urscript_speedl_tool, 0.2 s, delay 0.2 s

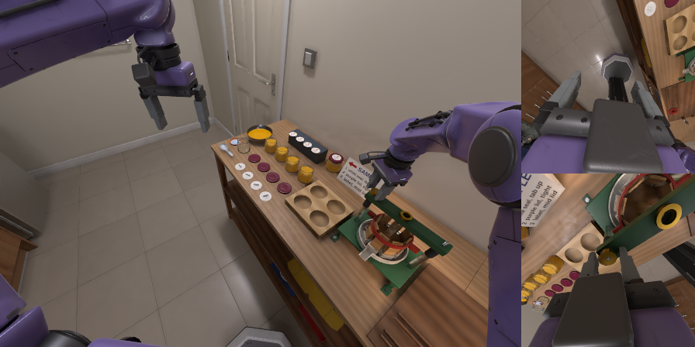R 377 476 392, 0 100 0, 10 0 -99, 41. L -178 226 385, 0 100 0, 99 0 -11, 94. Base. Camera 708, 0 71 70, 100 0 0

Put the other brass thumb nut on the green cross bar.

speedl(in_tool([0.063, 0.122, -0.056, 0.01, 0.00, 0.23]), a=5) # right
rq_move(133) # right
speedl(in_tool([0.000, 0.000, 0.000, 0.00, 0.00, 0.00]), a=5) # left
rq_move(0) # left
set_base([0.000, 0.000, 0.00])
